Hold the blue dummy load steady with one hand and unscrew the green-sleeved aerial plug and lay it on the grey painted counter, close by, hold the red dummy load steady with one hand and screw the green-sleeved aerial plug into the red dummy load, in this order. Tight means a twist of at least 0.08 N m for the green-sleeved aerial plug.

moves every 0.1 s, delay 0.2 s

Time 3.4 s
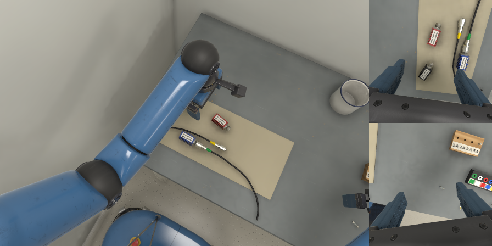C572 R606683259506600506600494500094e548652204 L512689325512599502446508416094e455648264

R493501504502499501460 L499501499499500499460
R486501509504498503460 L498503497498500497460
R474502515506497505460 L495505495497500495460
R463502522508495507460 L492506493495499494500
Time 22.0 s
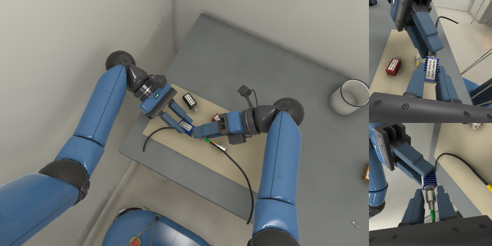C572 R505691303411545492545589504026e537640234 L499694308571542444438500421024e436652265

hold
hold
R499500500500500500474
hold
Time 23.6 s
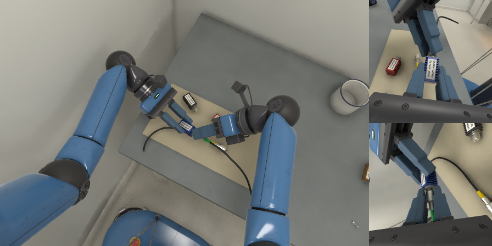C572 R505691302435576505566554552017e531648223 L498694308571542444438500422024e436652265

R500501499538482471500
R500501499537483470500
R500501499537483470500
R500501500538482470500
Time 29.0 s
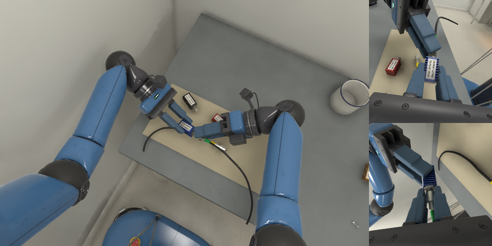C572 R505691302410543492543590502017e538640234 L498694308571543444438500421024e436652265

R499500499522490482500
R499500499530486476500
R499500499535484472500
R500501499537483471500
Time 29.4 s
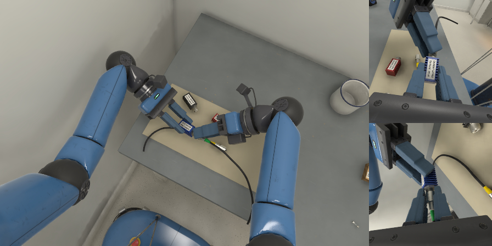C572 R505691303425567498561570536017e532646226 L498694308571542444438500422024e436652265

R500501499538482470500
R500501499538482470500
R500501499538482470500
R500501499537482470500
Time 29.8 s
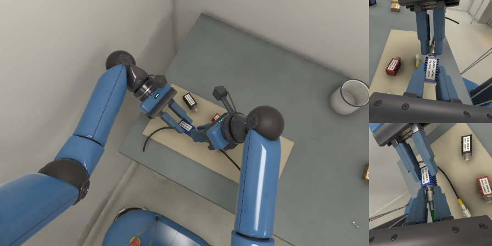C572 R505691302458586528564506577017e524655207 L498694308571543444438500422024e437652265

R500501499537482470500
R500501500538482470500
R500501500537482470500
R500501499535483471500
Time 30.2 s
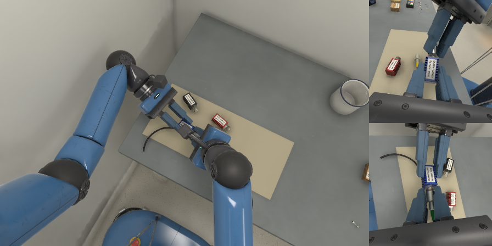C572 R505691302481575563536445576017e522659183 L498694308571543444438500422024e437652265

R500501499531485475500
R499501500526487478500
R499501500520490483500
R499501499513494489500
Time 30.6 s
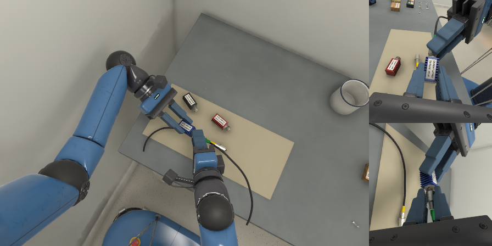C572 R505691302486541590490409540017e524658170 L499694307571543444438500421024e436652265

R500501499506497495500
hold
hold
hold
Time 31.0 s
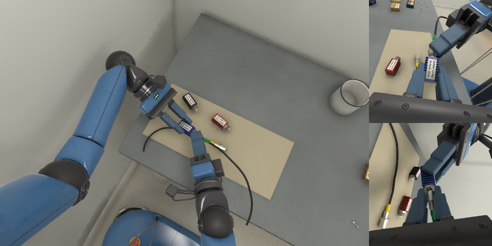C572 R505691302484527595475406522017e524658169 L498694307571543444438500422024e436652265

R500501500500500500510
R500501500500500500509
hold
hold
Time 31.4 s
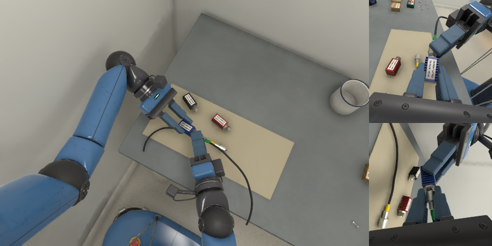C572 R505691302484527595475406522019e524658169 L498694308571543444438500421024e436652265

hold
hold
R499499500498500501500
R499499500495502503500
R499498500490505508500
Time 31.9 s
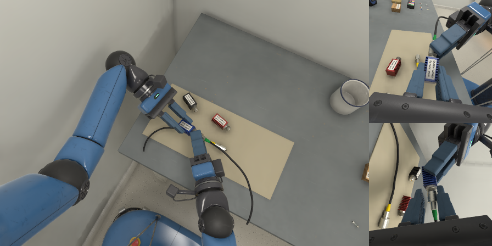C572 R505691302483528595475406524026e524658169 L498694308571542444438500421024e436652265

R500499500482509515500
R501499500476511519500
R501500500470513523500
R500500501466516527500
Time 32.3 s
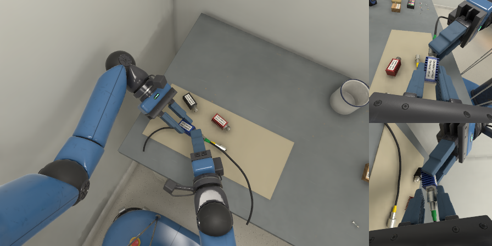C572 R505691302487544589493410543026e524658172 L498694308571542444438500421024e436652265

R499500501463517529500
R499500500462517530500
R500500500461517530500
R500500500461517530500
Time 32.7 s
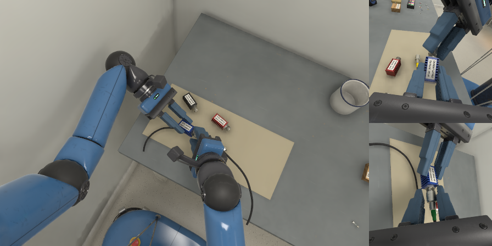C572 R505691302479577561539449577026e522658191 L498694308571542444438500421024e436652265

R500499500461517530500
R500499500462517530500
R501499500462517531500
R501499500462517530500
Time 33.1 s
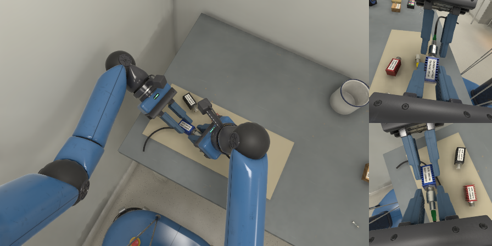C572 R505691302452585521567521572026e527652214 L498694308571542444438500421024e436652265

R500499500464516528500
R500499500467515526500
R500499499474512521500
R500499499483509513500
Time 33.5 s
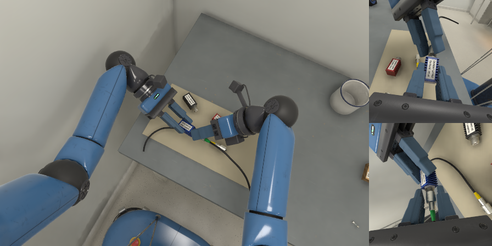C572 R505691302417555493553582520026e535643230 L499694308571542444438500421024e436652265

R500500499492505506500
R500500499498501502500
R500500500
hold
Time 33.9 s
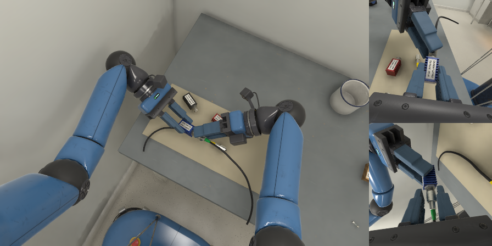C572 R506691302410543493543590501026e538640234 L499694308571542444438500421024e436652265

hold
R500500500500500500474
hold
hold
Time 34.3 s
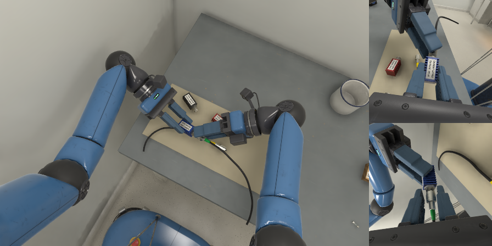C572 R506691302410543492543590502026e538640234 L498694308571542444438500421024e436652265

hold
hold
hold
R500500499501500499500
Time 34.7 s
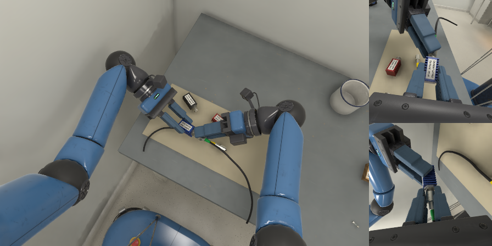C572 R506691302410543492543590502017e538640234 L498694308571542444438500421024e436652265

R500500499505498496500
R499500499511495491500
R499500499521490483500
R499500499529486477500
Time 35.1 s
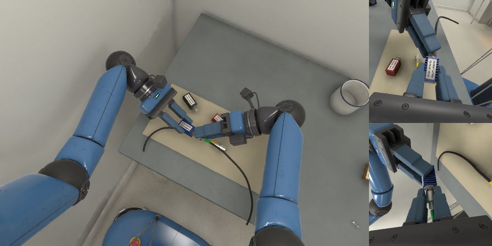C572 R506691302413550493549587511017e536642232 L499694308571542444438500421024e436652265

R499500499534484473500
R499500499536483471500
R500501499537483471500
R500501499538482471500
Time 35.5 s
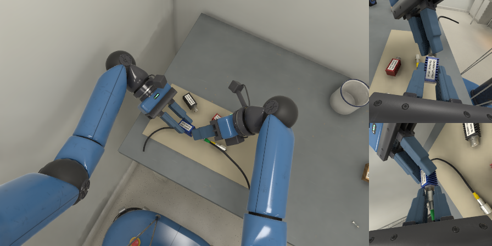C572 R505691302440580509568544559017e528650218 L498694308571542443438500422024e437652265

R500501499538482470500
R500501500537482470500
R500501500537482470500
R500501500538482470500
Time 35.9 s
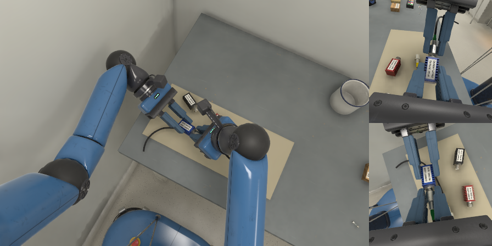C572 R505691302468585541556482581017e522657197 L498694308571543444438500422024e437652265

R500501500537483471500
R500501499535483472500
R499501499531485475500
R499501500527487478500
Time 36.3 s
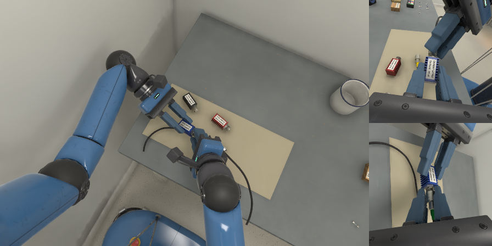C572 R505691302486560579514423562017e523658175 L498694308571543444438500422024e437652265

R499501500522489482500
R500501500515493488500
R500501500508496493500
hold
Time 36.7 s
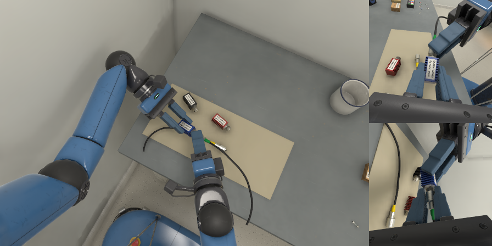C572 R505691302484530594478406527017e524658169 L498694308571543444438500422024e436652265

hold
hold
R500500500499500500510
R500500500499500500509
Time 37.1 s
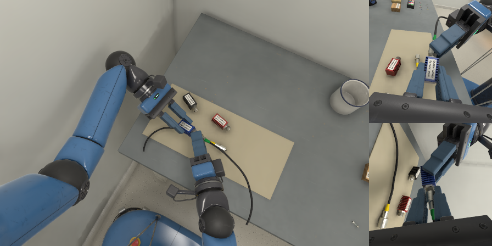C572 R505691302483527595474406522017e524658169 L498694308571543444438500421024e436652265

R500501500500500500500
hold
R499499500499501501500
R499499500496502503500
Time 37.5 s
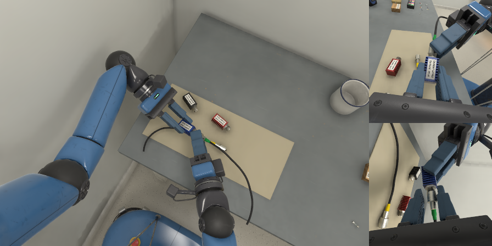C572 R505691302483527595474406522026e524658169 L498694308571542444438500421024e436652265

R500499500491504507500
R500500500483507513500
R500500500477511518500
R500500500471514523500
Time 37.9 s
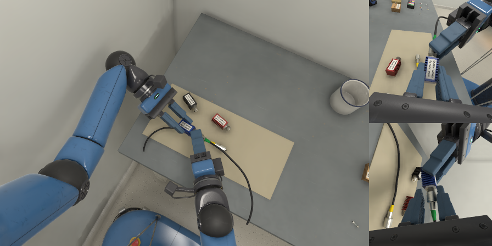C572 R505691302486539591487408537026e524658170 L498694308571542444438500421024e436652265

R500499500467515526500
R500500500464516528500
R500500500462517530500
R500500500461517531500
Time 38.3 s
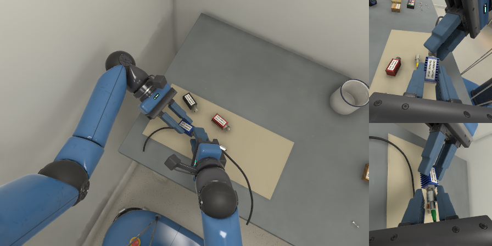C572 R505691302481575563536446576026e522659183 L498694308571542444438500421024e436652265

R500499500461517530500
R500499500461517530500
R500499500462517530500
R500499500462518531500
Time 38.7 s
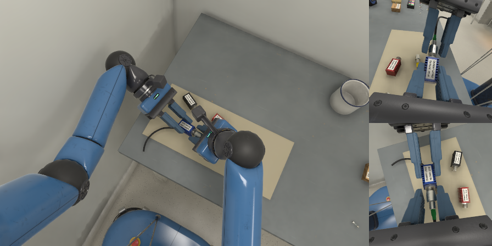C572 R505691302458586527564507576026e525654208 L498694308571542444438500421024e436652265

R500499500462518530500
R500499500463516529500
R501499500466515527500
R501499500473513522500
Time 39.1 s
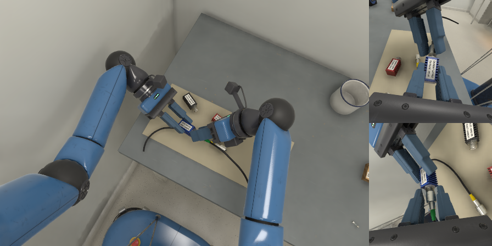C572 R505691302424565497561571535026e532646226 L498694308571542444438500421024e436652265

R500500500481509515500
R500500499490505508500
hold
hold
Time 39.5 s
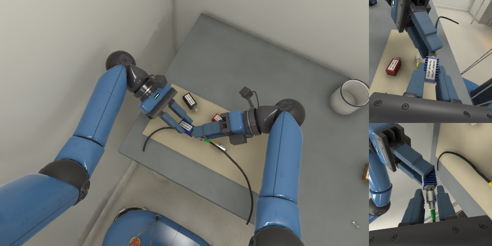C572 R506691302410543492543590502026e538640234 L499694308571542444438500421024e436652265

R499500500500500499500
hold
R500500500500500500474
hold
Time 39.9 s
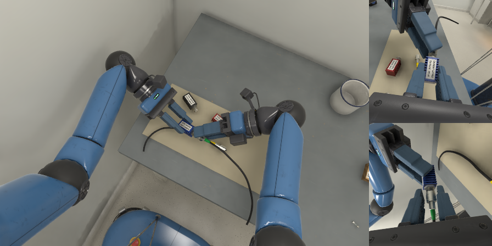C572 R505691302410543492543590502026e538640234 L498694308571542444438500421024e436652265

hold
hold
hold
hold
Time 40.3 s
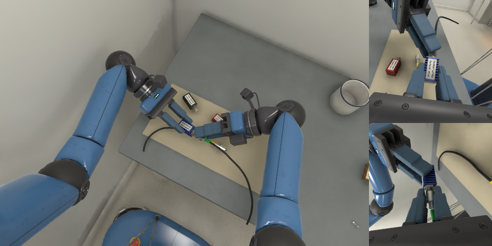C572 R506691302410543493543590502017e538640234 L498694308571542444438500421024e436652265

hold
R500500500504498497500
R500500500510495492500
R499500499519491485500
R499500499528488478500
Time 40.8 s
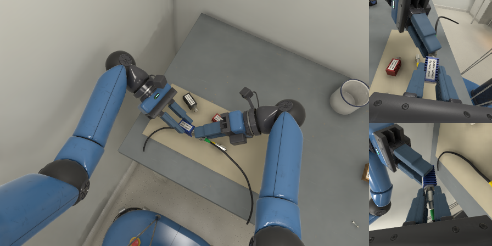C572 R506691303413549493548587510017e537641232 L499694308571542444438500421024e436652265

R499500499533485474500
R500500499536483472500
R500501499537482471500
R500501499538482470500
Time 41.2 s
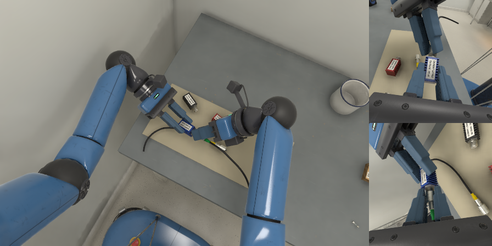C572 R505691302438578507567548557017e529650219 L498694308571542444438500422024e436652265

R500501499538483470500
R500501499538483470500
R500501500538482470500
R500500500537482470500
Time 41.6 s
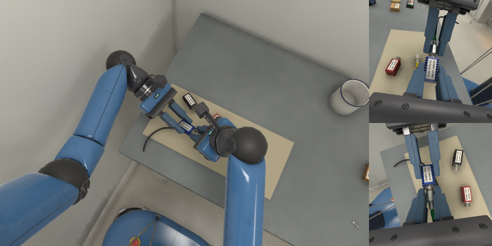C572 R505691302474583550549467580017e523657197 L498694308571543444438500422024e437652265

R500501500536483471500
R500501500536483471500
R500501499533484473500
R499501499528486477500
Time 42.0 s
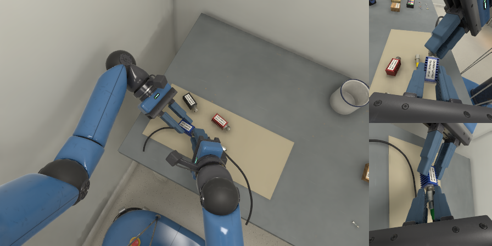C572 R506691302487557581510419558017e523658175 L498694308571543444438500422024e437652265

R499501500523489481500
R499501500515493487500
R500501500508496493500
hold
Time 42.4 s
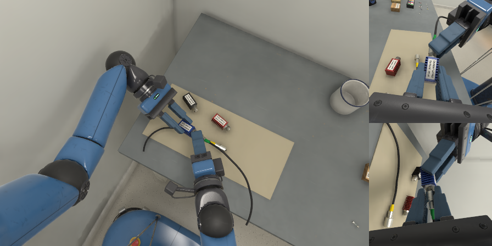C572 R505691302484528595476406524017e524658169 L498694307571542444438500422024e436652265

hold
R500501500500500500500
hold
hold
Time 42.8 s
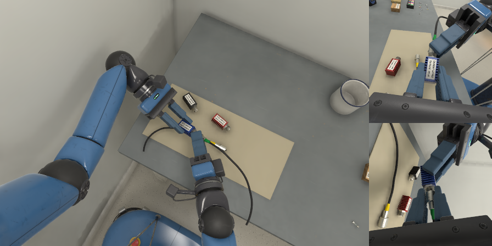C572 R505691302484527595474406522017e524658169 L498694308571543444438500422024e436652265

R500500500500500500510
R500500500500500500509
hold
hold
R500500499499500501500
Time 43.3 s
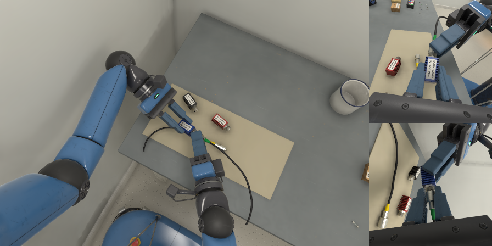C572 R505691302484527595474406522027e524658169 L498694308571542444438500421024e436652265

R500500499496501503500
R499500500492503506500
R499499501485507512500
R501499500478510517500
